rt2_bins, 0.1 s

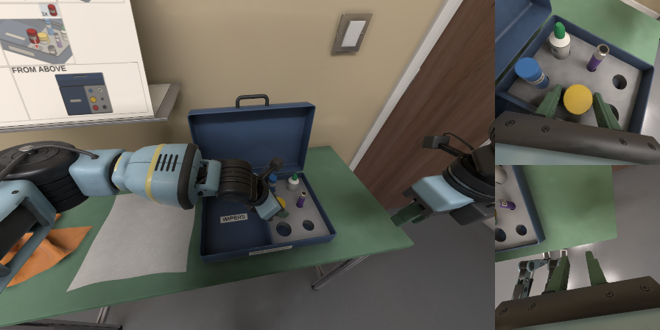R 384 -327 147, 8 2 -100, 18 -98 -1, 29. L 482 -90 42, 24 -55 -80, -91 -41 1, 54. Base. Head 0 44. Camera 217 0 460, 72 0 -69, 0 -100 0

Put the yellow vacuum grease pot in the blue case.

0 128 128 128 128 128 128 187 128 128 128 128 128 128 128 128 128 128 128 128
